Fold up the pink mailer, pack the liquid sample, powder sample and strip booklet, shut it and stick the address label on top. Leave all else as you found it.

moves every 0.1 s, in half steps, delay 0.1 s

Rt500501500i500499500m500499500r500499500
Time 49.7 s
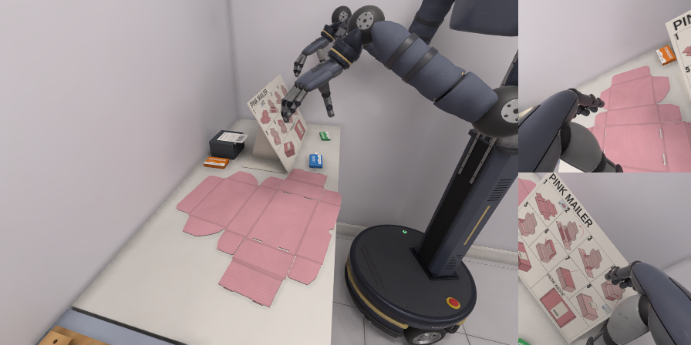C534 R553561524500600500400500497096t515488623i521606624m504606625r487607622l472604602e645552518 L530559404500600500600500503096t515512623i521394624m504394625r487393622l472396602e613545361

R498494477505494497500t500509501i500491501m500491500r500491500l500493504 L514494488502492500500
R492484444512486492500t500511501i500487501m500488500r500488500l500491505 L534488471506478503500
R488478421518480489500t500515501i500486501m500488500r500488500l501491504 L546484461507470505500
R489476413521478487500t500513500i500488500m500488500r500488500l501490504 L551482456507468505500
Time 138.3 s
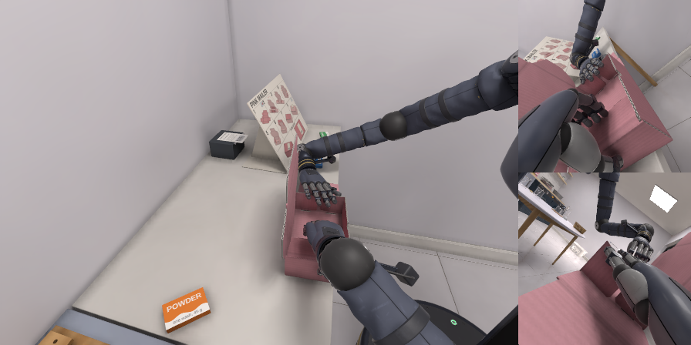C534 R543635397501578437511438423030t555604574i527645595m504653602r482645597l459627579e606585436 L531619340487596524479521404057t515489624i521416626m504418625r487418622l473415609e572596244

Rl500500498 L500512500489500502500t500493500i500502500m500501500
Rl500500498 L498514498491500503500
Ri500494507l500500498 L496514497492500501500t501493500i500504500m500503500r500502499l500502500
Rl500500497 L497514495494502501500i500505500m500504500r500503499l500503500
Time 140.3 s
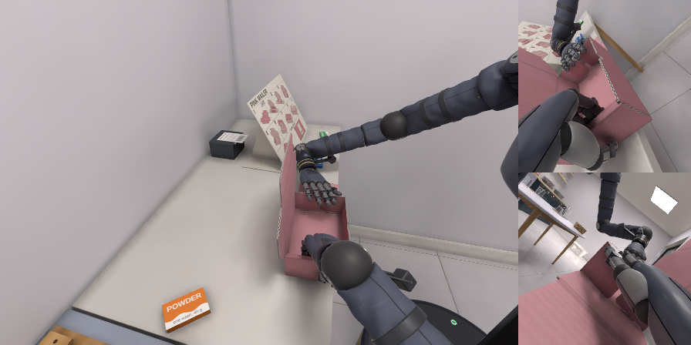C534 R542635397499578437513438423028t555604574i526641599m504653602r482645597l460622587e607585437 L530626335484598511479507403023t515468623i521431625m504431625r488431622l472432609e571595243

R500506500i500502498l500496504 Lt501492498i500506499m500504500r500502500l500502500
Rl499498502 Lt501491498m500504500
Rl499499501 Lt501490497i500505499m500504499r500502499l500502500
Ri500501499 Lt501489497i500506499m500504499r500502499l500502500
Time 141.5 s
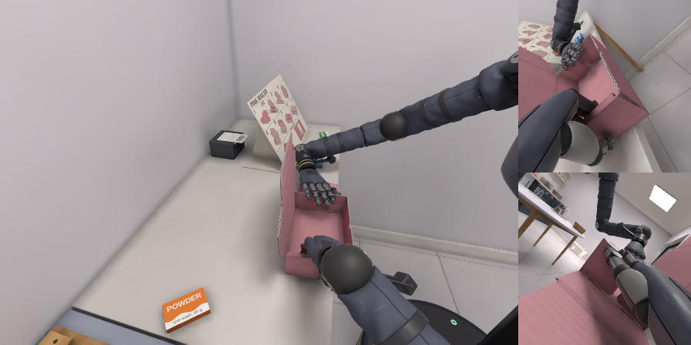C534 R542635397502578437511438423030t555604574i526645595m504653602r482645597l461626581e606585436 L529626334484598511479507403005t516460622i521440624m504439624r488436621l472438610e571595242

Ri501497503l498493508 L498498502t502483493i500510497m500506498l501503499
Ri501497503 L498496502t502481492m501507498r500501500l501503499
Ri501497503l498492508 L498496502t502480491i499511496r500502500
Ri501497503l498493507 L498498502t502478490i499512496m501508497
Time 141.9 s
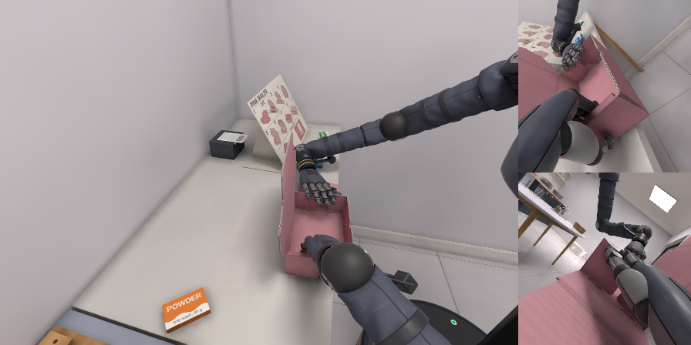C534 R543635397501578437511438423029t555604574i526643597m504653602r482645597l460624583e606585436 L530625334484598511479507403004t516460622i521441624m504440625r488437621l472439609e571595242

Ri501497503l498494507 L498498502t502477490r500502500
Lt503477489i500513496m500509497r500502500
Rl499494507 L498500502500500500500t503476489i500513495
Ri502499502l499493507 L498500502
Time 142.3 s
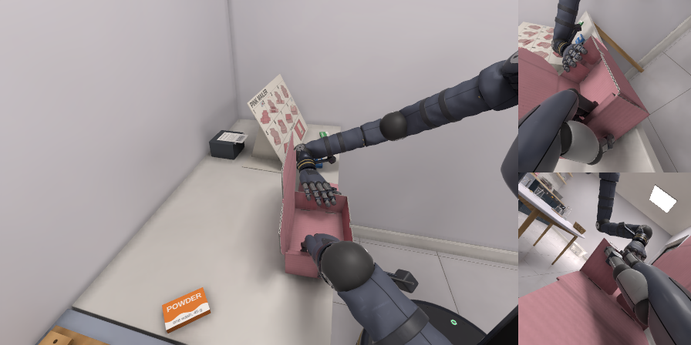C534 R543635397501578437511438423028t555604574i526641599m504653602r482645597l460624584e606585436 L530625334484598511478507403004t516459622i521441625m504440625r488439621l472439609e571595242

Rl499493507 Lm500509496r500503499
Ri502499501
Ri502500501l498494506
R502518498 L498502502t502479490i499511495m501508496
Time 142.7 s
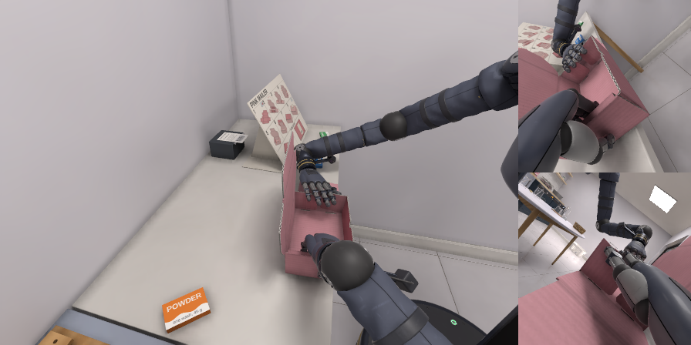C534 R543635397501578437511437423029t555604574i527643597m504653602r482645597l460622586e606585436 L530625334484598511478507403004t516459622i521441625m504441625r487439621l472439609e571595242

R501518494i501500501 L498506502t501483493i499509497m501507497r500501500
R500520490l498495505 L498510502t501486495i499507498m500506498
R499520486i502496504 L498512502t501489496i499506498m500505498l501502500
R498520487i502496505 L498514502t500490496i500505498l501501500
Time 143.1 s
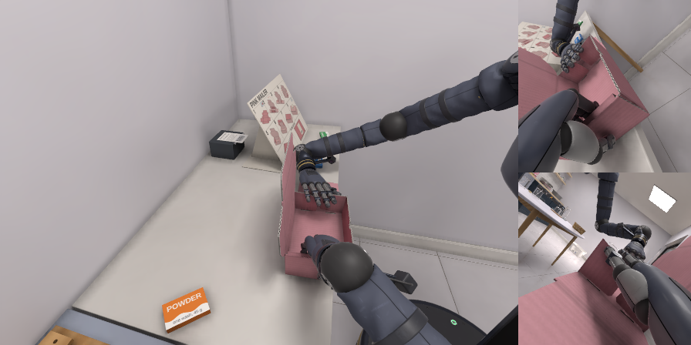C534 R542635395502578437511437423030t555604574i526645595m504653602r482645597l460621587e606585435 L530626334484598511478507403005t516460623i521441625m504441625r487439621l472440609e571595242

R501520492i502497503l498496504 L498514502t500491496i500504498m500504498
Rl499496504 L498516502t500491497i500503499
R502520500i502499501 L498516502498500498500t500492498m500503499l500501500
Ri502498502l500497504 Li500502500
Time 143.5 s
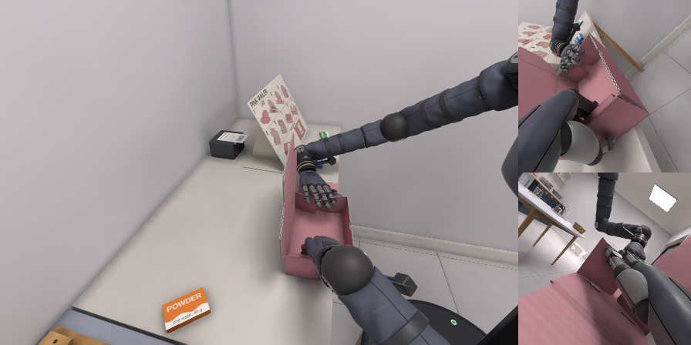C534 R542635394502578437511438423030t555604574i527644596m504653602r482645597l459622586e606585435 L530627334484598511478508403005t515461623i521441624m504441625r487440621l473440609e572595242

Ll499501500
Rl500496504
Ri501498503 Lt501492497
R502514502l500496504
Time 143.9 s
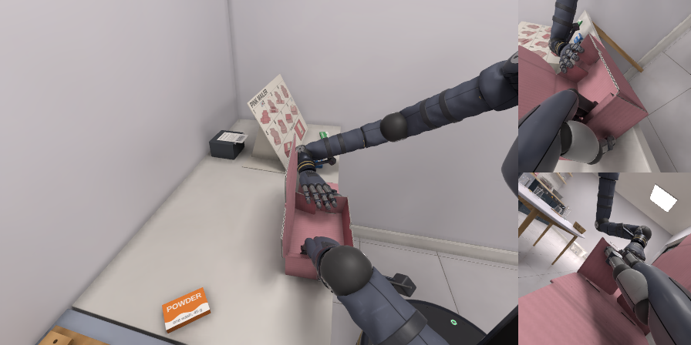C534 R542635394502578437511438423030t555604574i527644596m504653602r482645597l460622586e606586435 L530627335484598511478507403005t515461623i521441625m504441625r487440621l472440610e572595242

R503490505503504492500l499496504 L498508500
R510464510505508495500i502497503l499497504 L498506500
R528444525505520495500i501497502l500498503 L498504500
R544436540505530495500i499501498l501502498e604470576
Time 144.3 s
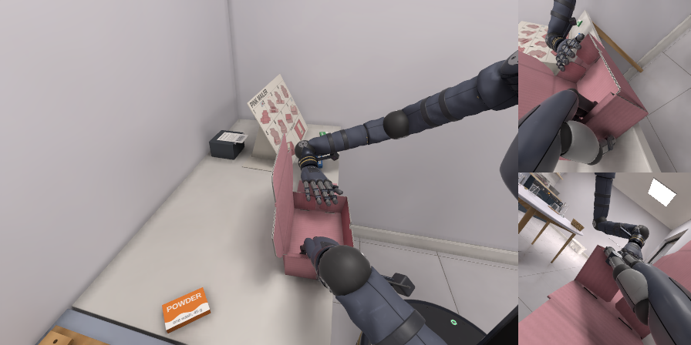C534 R545629397499580440503440420028t555604574i528641599m504653602r482645597l459619589e615584443 L529627335485598511478507403005t515461623i521441625m504441625r487440621l472440610e571595242

R553436546505536495500l501503496 L501502496500502500500
R553438546505536495500i499503498 L501502494500504500500t501493498l500502500
R551438544505536495500l500502497 L499504492500506500500i500504499
R551438544507536497500l500501499 L500504490500508500500t501493498
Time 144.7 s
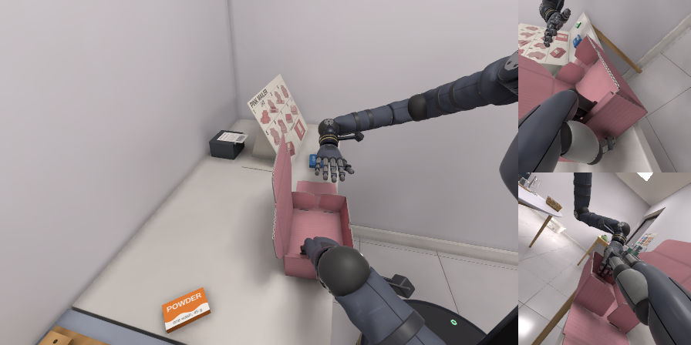C534 R556615407487583446479444420030t555604574i527644597m504653602r482645597l460622586e640573457 L529627334485598512475508403005t515460623i521440625m504441625r487440621l472441610e571595242

R551440544507534497500 L502504490498508500500l500502499
R546446541505530497500 L501504492498506500500
R526468523503518496500
R507492507500506498500 L499504496
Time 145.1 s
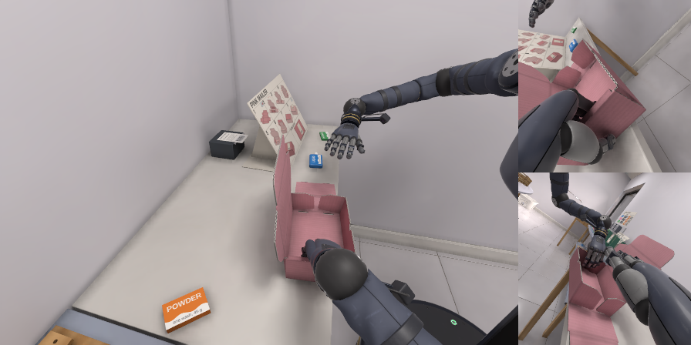C534 R564604415478586454461449424029t555604574i527644597m504653602r482645597l460623585e657556463 L530627333485598512471507404005t516460623i521440625m504441625r487440621l472442609e571594241

R498502500 L498504498
hold
Lt500490497i499507498m500505499l501500500
R500500500 L499504496500504500500t501485494i499510497m501506498r500501500
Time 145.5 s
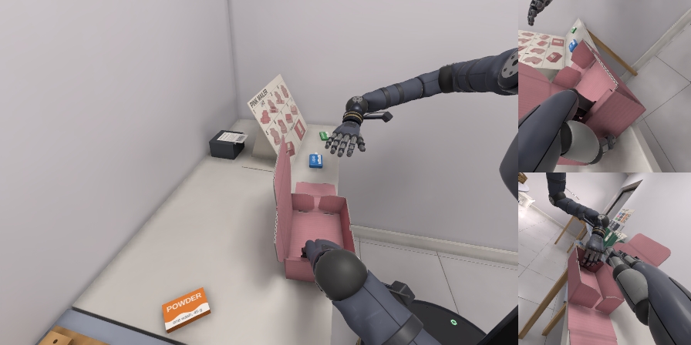C534 R564604415478586453460448424029t555604574i527644597m504653602r482645597l460623585e657556463 L530627332485598512471507404005t516460623i521440625m504441625r487440621l472442609e571594241

L499504496500510500500t501484493i499511496
L499504494500512500500i500512496m501507497
L499504494500514500500t501485494r500501500
L499502494500512500500
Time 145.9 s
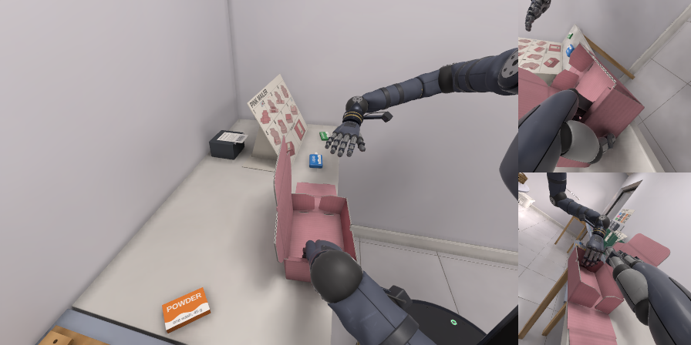C534 R564604415478586453461448424029t555604574i527644597m504653602r482645597l460623585e657556463 L529627332486598514463508407004t517459623i521439626m504441625r487441621l473442609e569593241

L499504494498510500500t500485494r500501500
hold
hold
Ri500501498 Lr500501500
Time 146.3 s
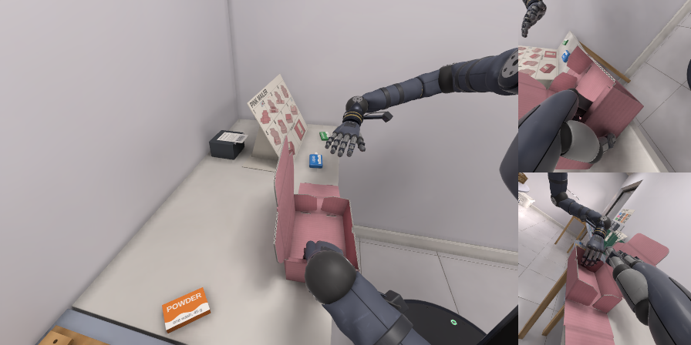C534 R564604415478586453461448424029t555604574i527644597m504653602r482645597l460623585e657556463 L529627331487598514460507409004t517459623i521439626m504442625r487442621l473442609e569593241

Rt505497502i499499501m500500501
Rt520478513i498490510m500493507r501498503
Rt520449532i496479518m500477517r502489511l502497504
Rt496423544i495471520m500463520r504475519l506490511 Lt499485494r500501500
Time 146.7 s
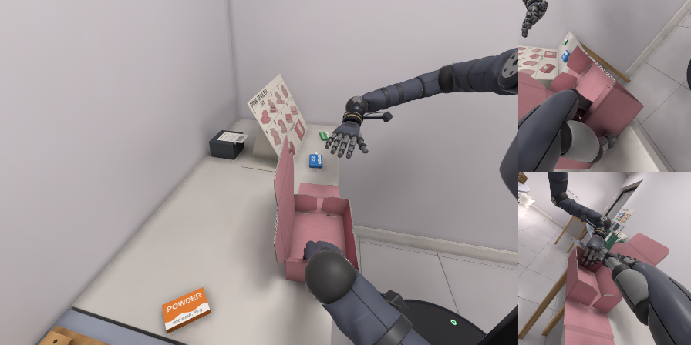C534 R564604415478586453461448424039t573584588i525631610m504644611r483641602l460622586e657556463 L529627331487598514460507409004t517459623i521439626m504442625r487443621l473442609e569593241

Rt452410537i497481512m500463514r504475517l509487513
Rt442431519i498486507r503481511l509487511
Rt457462503m500489502r502485506l505493505
Rt481484497l503495503
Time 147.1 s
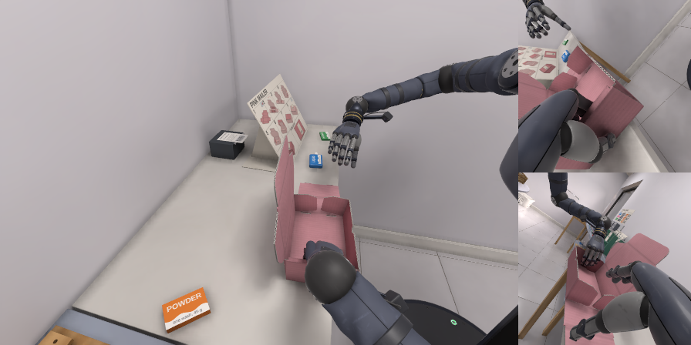C534 R564604415478586453461448424096t522494625i521607624m505608625r487613620l470607600e657556463 L529627331487598514460507409004t517459623i521439626m504442625r487443621l473442609e569593241

Rt493494498l501497502 Lr500502500
Rt497500500i500497501r500497501
R473508501502498500500t499511501i500487501m499491500r500490500l501493505
R432520504504496499500t500516501i500484501m499488500r500487500l501491505e435552488
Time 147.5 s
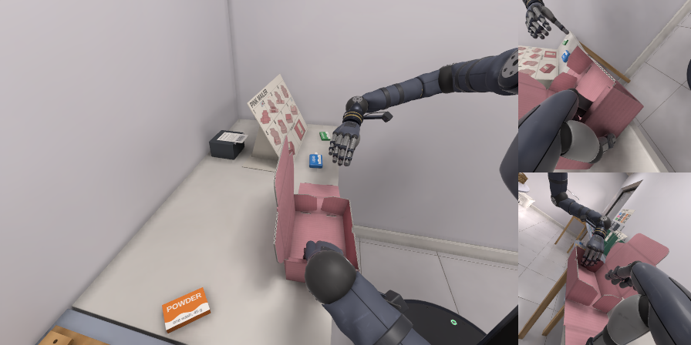C534 R562605415478586454461449424096t515492624i521601625m504604625r488604622l472603603e655559463 L529627331487598514460507409004t517459623i521439626m504442625r487444621l473442609e569593241

R404528505505494497500i500488500m500488500r500489500
R397530506507494497500t500510500i500489500m500488500r500488500l500494503 Lt498485494r501502499
R400532504509496497500i500495500m500488500r500488500l500491503
R402530505509496497500t500506500i500495500m500495500r500495500l500490502
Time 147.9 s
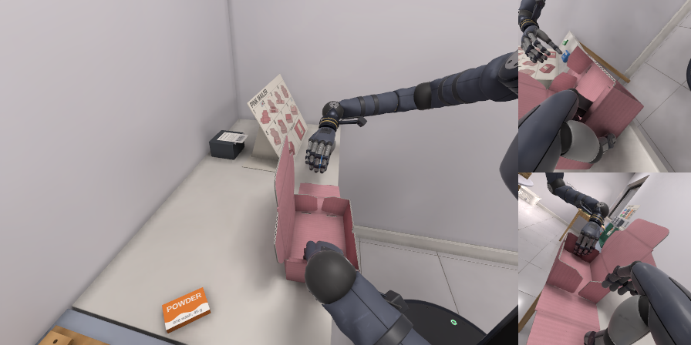C534 R541611417482588456463453420064t515507625i521585625m504587625r488588622l472593608e633571457 L529627331487598513459507409004t517459623i521439626m504442625r488444621l473442609e569593241

R406532505507494497500t499500500i501500500r500496500l501496501
R412538504507494497500t500504500i500497500m500501500l500497500
R438546503t500501500i500499500m500497500l500499500
R473552503t500504500i500498500m500498500e462508475
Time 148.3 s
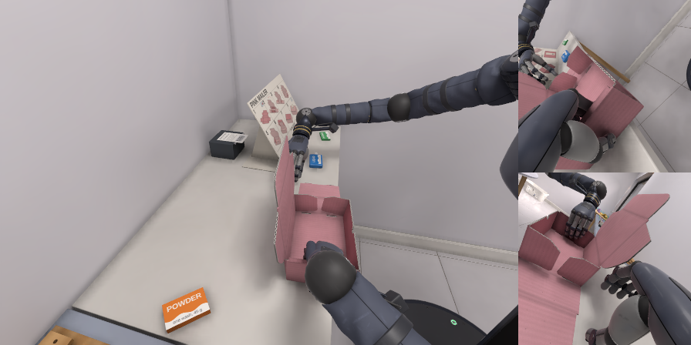C534 R524620417486590459466456417059t515511625i521583625m504586625r488584622l472586609e612575447 L529627331487598514459507409004t517459623i521439626m504442625r488444621l473442609e569593241

R495550503t500500499i500500501m500497500
R502536500i500500501
R509522497t500499500i500500499m500499500
R515512495i500500499
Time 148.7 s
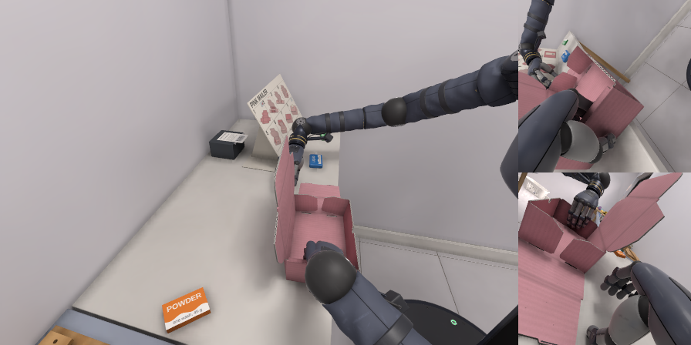C534 R523627418485590459466457417055t514513624i521583626m504583625r488584622l472586609e610577445 L529627331487598513459507409004t517459623i521440626m504442625r488444621l473442609e569592241

R521512496t501497501
R523510496500504498500t503495501
R525510498500508498500t504493501
R529508499498508500500t505491501
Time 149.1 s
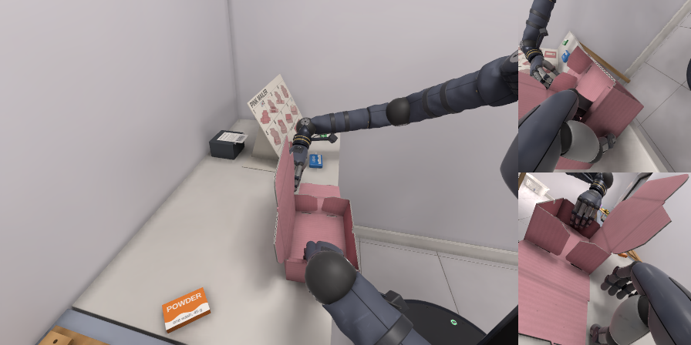C534 R527627417484591461463458417052t512516624i521583625m504583625r488584622l472586609e616578448 L529627331487598514460507409004t517459623i521440626m504442625r488444621l473442609e569592241

R529508499498508500500t506490501
R524508500498506498500t506489501
R518508499498504498500t507489501
Rt507488500
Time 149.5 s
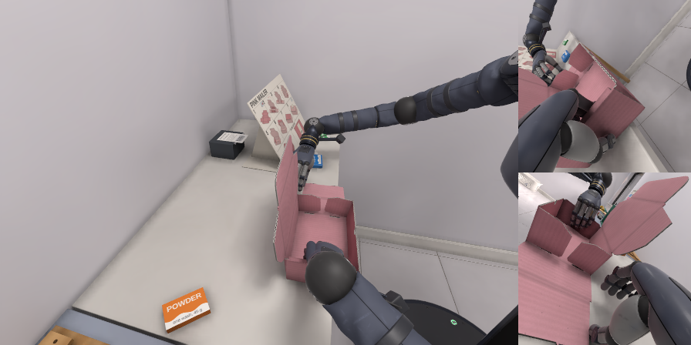C534 R531626417482591461460458419054t513514625i521583625m504583625r488584622l472586609e622578450 L529627331487598514459507409004t516460623i521440625m504442625r488444621l473442609e569592241

Rt506488500
Rt506488500
R506512501
Rt506488500 Lt498486494
R506512501 L500502502t499493498i500505498m500503499r500501500
Rt506487499 L499502504t500501500i500499500m500499500r500499500
L501500506t500501500i500498500m500498500r500498500l500498500
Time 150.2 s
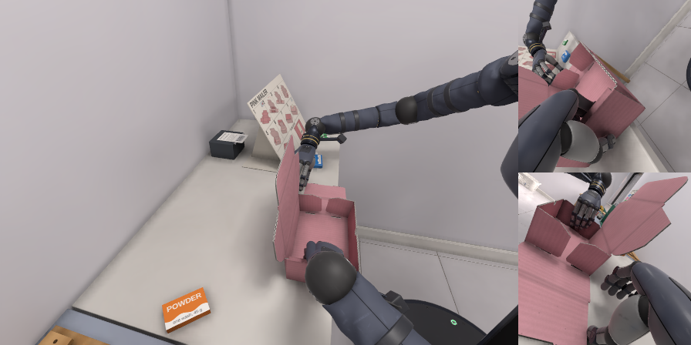C534 R531626417482590461460457419056t515513625i521583625m504583625r488584622l472586609e623578450 L529627331487598513459507409005t516461623i522440625m504442625r488444622l473442609e569592241

L503496509t500502500i500497500m500497500r500497500l500497500
R505500505498500500500t504488500 L502490511t500503500i500496500m500496500r500496500l500495500
R502480513496500501500 L502482511t499510500i500492500m500492500r500491500l500491500
R514464515493500503500t501491500 L501460508t499519500i500488500m500487500r500486500l499485501
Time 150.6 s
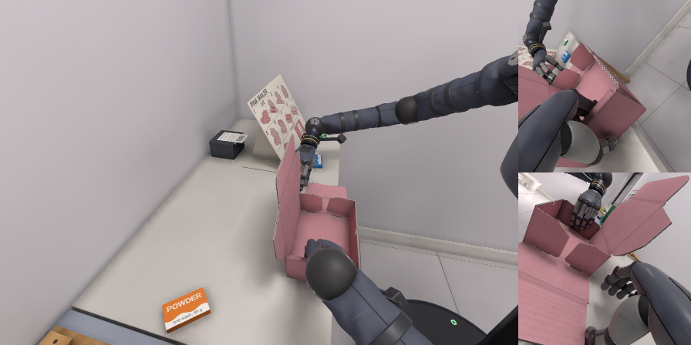C534 R532626418482590461460457419063t519505624i521583625m504583625r488584622l472586609e623577451 L530626332487598513460507409013t516464624i521436625m504438625r488440621l473438609e568592242

R537460509491498503500t497503500e540482524 L502432502t499515501m500489500r500487500l499486500
R561470501493498503500t496509500e562480527 L503426509496496499500m500493500r500491500
R571476499493500503500t496509500e573478525 L506440521491490496500
R573482499t498506500 L509464538483484491500t500501500l500499500
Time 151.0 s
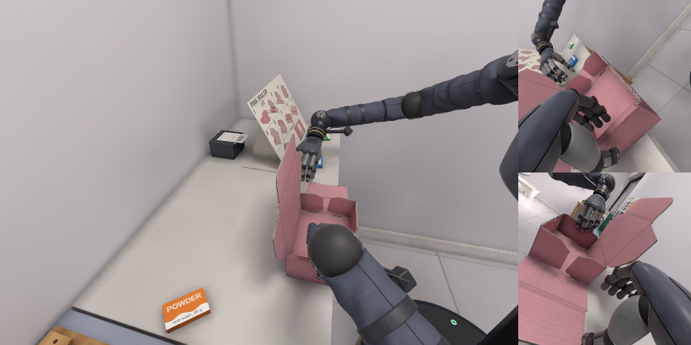C534 R541618419481588457462453421062t517506624i521583625m504583625r488584622l472586609e635573456 L530613334487599511461505408041t515481624i522425625m504426625r488425621l472423609e562589245

R573484501496500501500 L512486549477480490500
R573484499494500501500 L512500555475478490500
R574482497493500503500 L515508553475476490500
R553486497 L511534541481482493500
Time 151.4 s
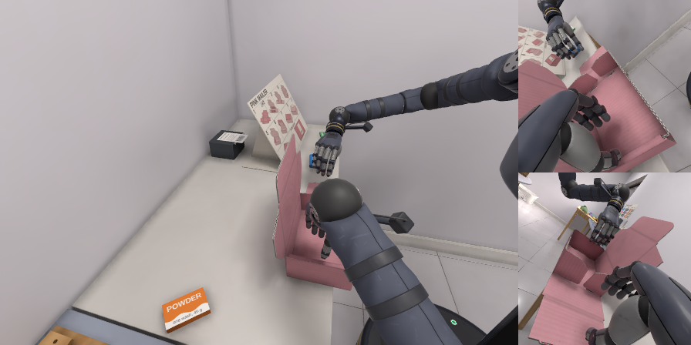C534 R557614419479586454462449423058t515510624i521583625m504583625r488584622l472586609e651566460 L533610344495600493476492403041t515481624i522425625m504425625r488424621l472423609e555588259

R525494498 L505564519
L501580504498498500500
L498576498
L500558498
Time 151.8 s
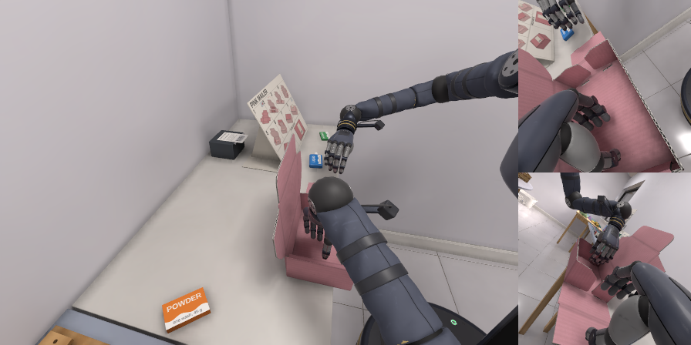C534 R562613418478585453462448423058t515510624i521583625m504583625r488584622l472586609e653564461 L534623348498599486482486403041t515481624i522425625m504425625r488424621l472423609e558592261

L502540500
L500522500
Li499497501
hold
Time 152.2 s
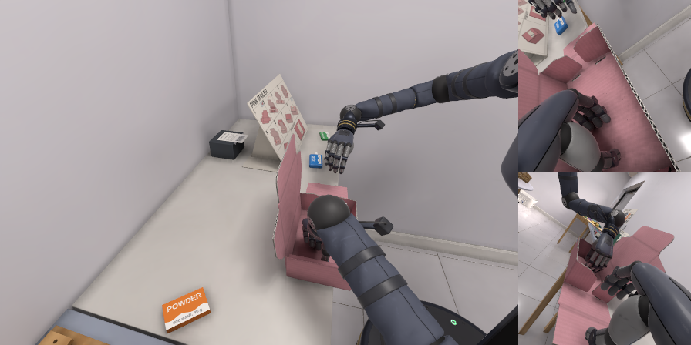C534 R562613418478585453462448423058t515510624i521583625m504583625r488584622l472586609e653564461 L534629348497599488482488403039t515481624i521428624m504427625r488424621l472423609e560594261

Li499495501m499497501
hold
R509518504 Li499494501
R530546505500502500500e520496500 Li500493502
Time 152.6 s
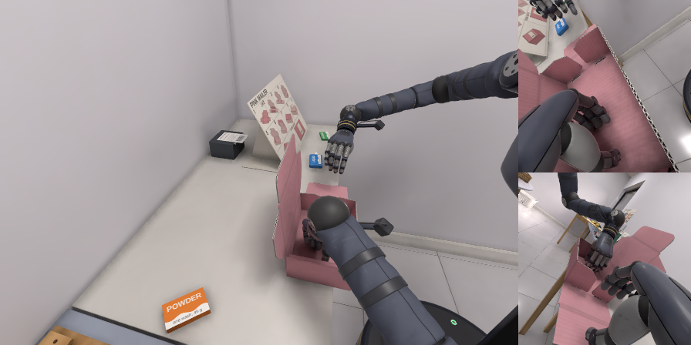C534 R562613418478585453463448423058t515510624i521583625m504583625r488584622l472586609e654564461 L534629348498599488481488402039t515481624i521428624m504426625r488424621l472423609e560594261

R530568505500504500500e517508495 Lm500496502
R516574503 Li500492502
R499566492
R490552478500500498500 Li500491501m500496501
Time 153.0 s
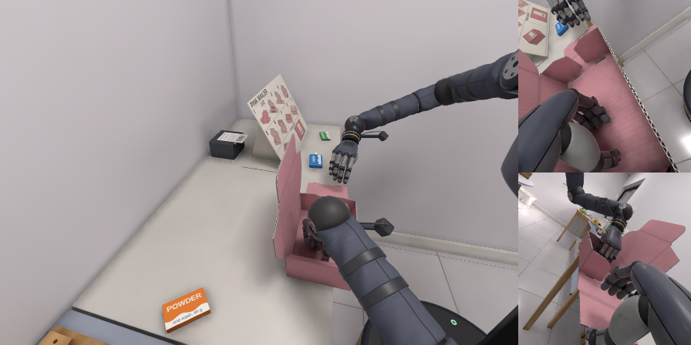C534 R567627419477585453461448424058t515510624i521583625m504583625r488584622l472586609e655569458 L534629348497599488481488402040t515481624i521428625m504426625r488424621l472423609e560594261

R484530465
R481510456 Li499490501
R486482465 Lm500496501
R491452482 Li499489501
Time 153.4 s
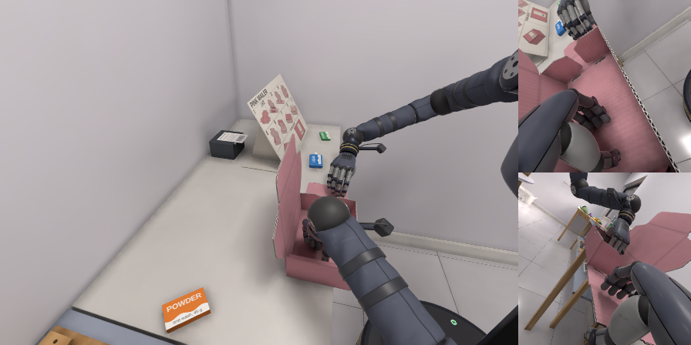C534 R565632411478586453461448424058t515510624i521583625m504583625r488584622l472586609e653573457 L534629348497599488481488402040t515481624i521427625m504425625r488424621l472423609e560594261

R492432490502500498500t500502500e504456523
R490426486505500497500t500503500 Li499488502
R488426476t500504500 Lm500496502
R486428467502500498500
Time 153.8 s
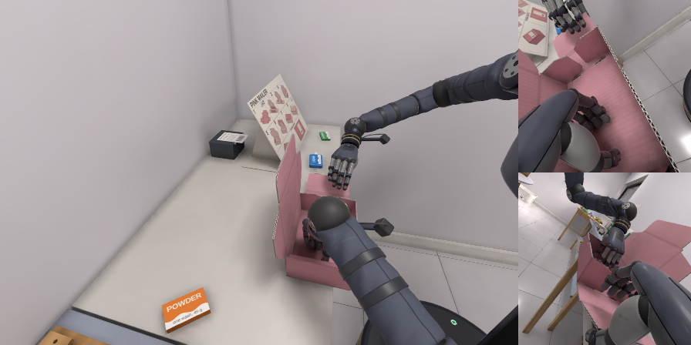C534 R563618408479587455460451423059t515509624i521583625m504583625r488584622l472586609e654564461 L534628348498599488481488402041t515481624i521427625m504425625r488424621l472423609e560594261

R483432456505500497500 L498520498i500487501m500496501
R479438447505500497500
R475448437505500497500t500502501
R474458430505500497500 Li499486500m500497501
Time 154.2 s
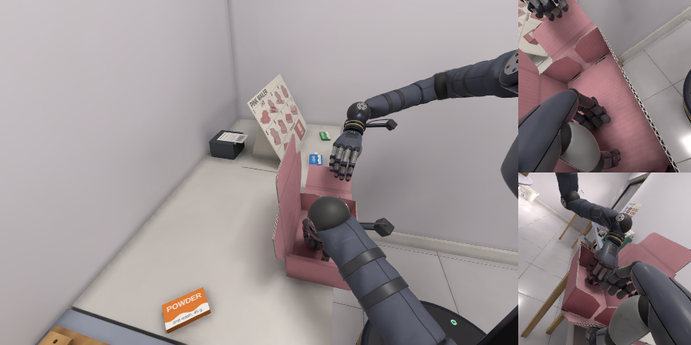C534 R560603398481589458459454421058t515510624i521583625m504583625r488584622l472586609e649562462 L534628348497599488481488402041t515481624i521427626m504424626r488424621l472423609e560594261

R473470424504500499500
R470484417504500499500t500503500e437520489 Li499486500
R470500415505500497500 Li500486501
R472514420505500497500 Li500486501
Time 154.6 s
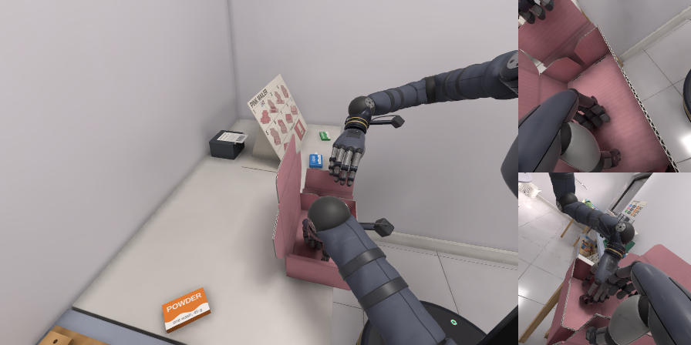C534 R555598381482591462459458419057t515511625i521583625m504583625r488584622l472586609e636566460 L534628348497599488481488403042t515481624i521425625m504424625r488424621l472423609e560594261

R477528433505500497500
R481538448507500497500
R486544465507500497500t500504499 Li500486501
R491546480505500497500 Lm499498501
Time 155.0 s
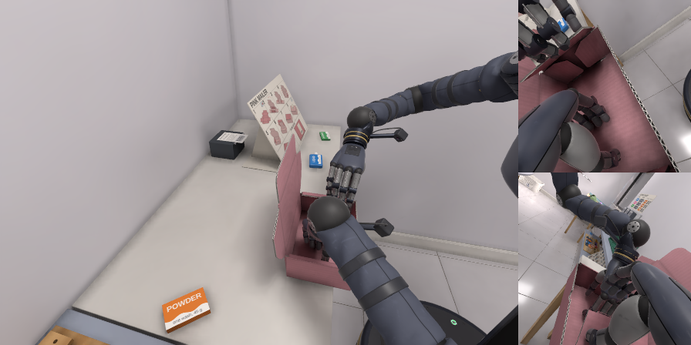C534 R551604367485593467458464417058t514510625i521583625m504583625r488584622l472586609e626573454 L534628348497599488481488402042t515481624i521425625m504424625r488424621l472423609e560594261

R496534491t500503499
R496516497
R498506502500500500500t501500500
Li501486501
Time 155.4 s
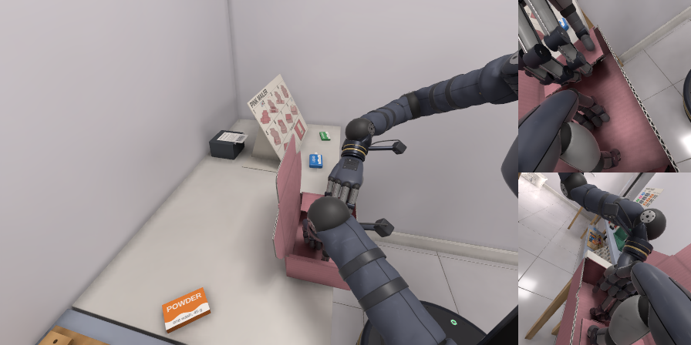C534 R550609365486594468458465416054t515514624i521583625m504583625r488584622l472586609e625575453 L534628348497599488481488402042t515481624i521425625m504424625r488424621l472423609e560594261

Rt501498501
Ri500499500m500499500r500499500l500499500
R497486508t501493501i500504500m500504500r500503500l501501500
R497462518498500502500t501491500 Lm500499501
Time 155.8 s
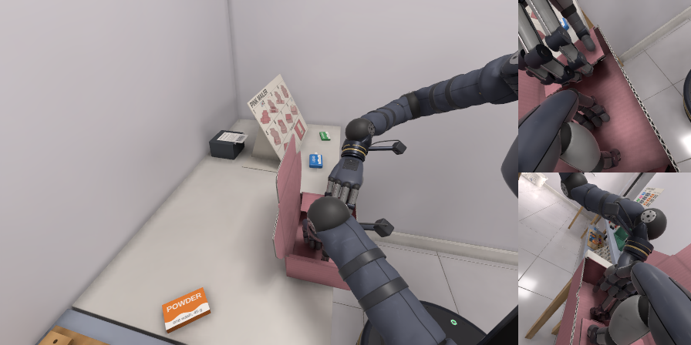C534 R550609365486594469458466416054t515514624i521583625m504583625r488583622l472585609e625574453 L534628348497599489481488402042t515481624i521425625m504424625r488424621l472423609e560594261

R499442528498500500500t501491500
R502436537503500496500t500494500i500501500m500501500
R503442551504500499500
R504456568502498502500t499500500 Li500485501
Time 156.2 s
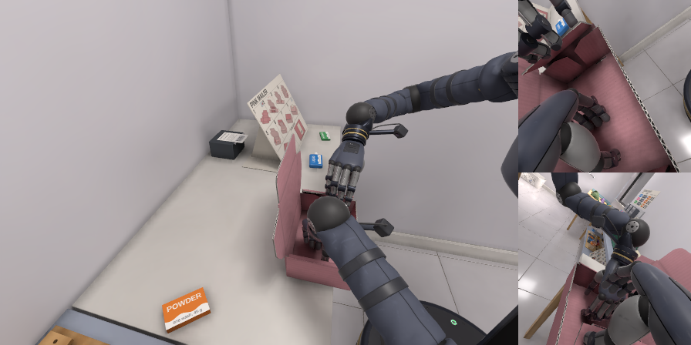C534 R551597372486594470458467416069t516503625i521587625m504587625r488586622l473587609e627567458 L534628348497599489481488402042t515481624i521425625m504424625r488424621l472423609e560594261

R505480584495496505500t499503500
R505510598488494510500t499504500 Lm499500501
R504528604485494516500
R502532604483496517500t500502500e558492506
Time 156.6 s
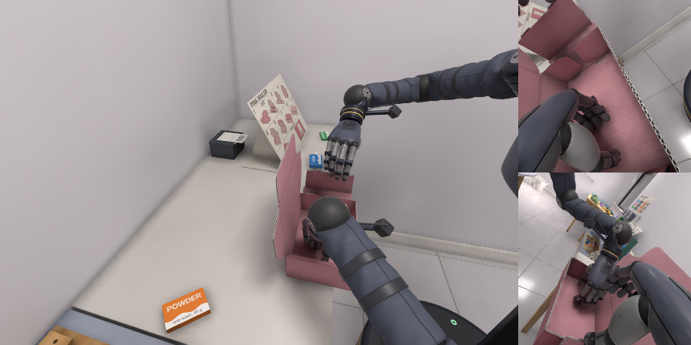C534 R553594390481592464463460416066t515506625i521587625m504587625r488587622l473587609e641563462 L534628348497599489481488402042t515481624i521425625m504424626r488424621l472423609e560594261

R502532604483496517500t500502500e542498502
R502530604483494517500t500501500
R501538594483494515500
R500550581481496515500
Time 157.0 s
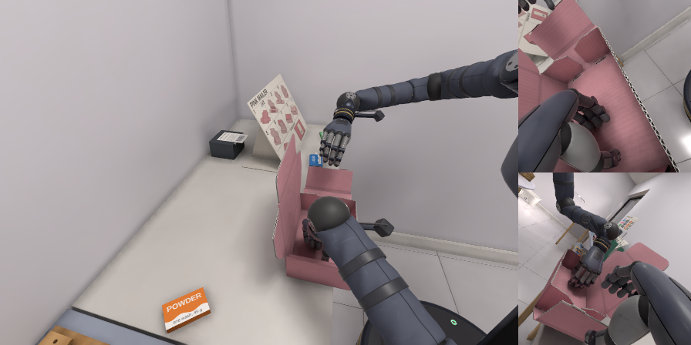C534 R553599412471583452472445422065t515507625i521587625m504587625r488587622l473587609e648564461 L534628348497599489481488402041t515481624i521425625m504424626r488424621l472423609e560594261

R497566548479496513500 Lm500499500
R495580507478498508500 Lm501500500
R488558467483500503500e484562465 Lm501500500
R480512442494500501500e492538476 Li501484501m500501500
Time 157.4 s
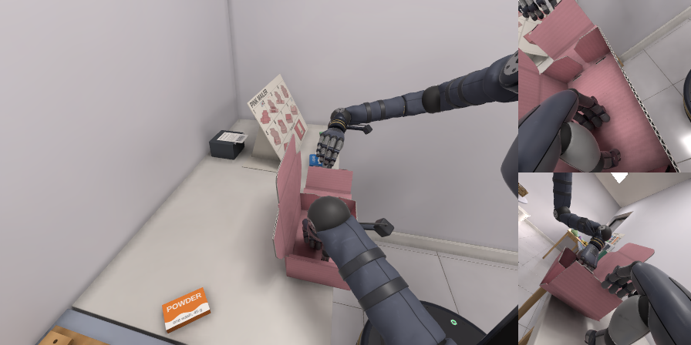C534 R553613419465572439478431431065t515507625i521587625m504587625r488587622l473587609e645577455 L534628348497599489481488402041t515481624i521425625m504424625r488424621l472423609e560594261

R476482431e492514490 Lm499500500
R476476429e491506496
R476480429502500498500e486506498
R474486428509500497500e480504498 Li500485500
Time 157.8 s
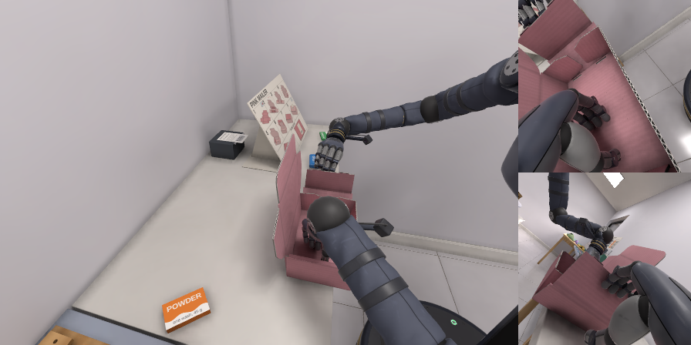C534 R548609404465571439478431431064t515507625i521586625m504587625r488587622l473587609e643579453 L534628348497599489481488402042t515481624i521425626m503425625r488424621l472423609e560594261

R476492431515500497500e473496501 Lm501500500
R479502437521500494500
R483512446528500491500
R485518457532500490500
